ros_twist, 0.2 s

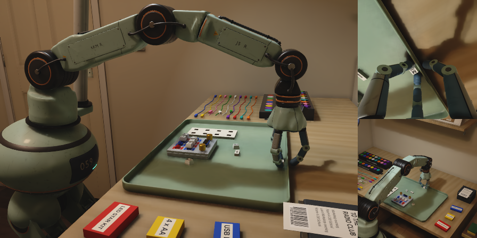R 659 27 19, 0 0 -100, 53 -85 0, 27, tips 0 -21 146, 19 11 147, -19 11 147. Base. Camera 644 -768 352, -32 91 -27, 95 32 -4

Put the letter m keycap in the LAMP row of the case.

twist: {linear: {x: 0.000, y: 0.000, z: 0.000}, angular: {x: 0.00, y: 0.00, z: 0.00}}
gripper: {position: 0.018}
thumb: {thumb_x: 0.000, thumb_y: 0.000, thumb_z: 0.000}
index: {index_x: 0.000, index_y: 0.000, index_z: 0.000}
middle: {middle_x: 0.000, middle_y: 0.000, middle_z: 0.000}
cmd_vel: {linear: {x: 0.000, y: 0.000}, angular: {z: 0.00}}
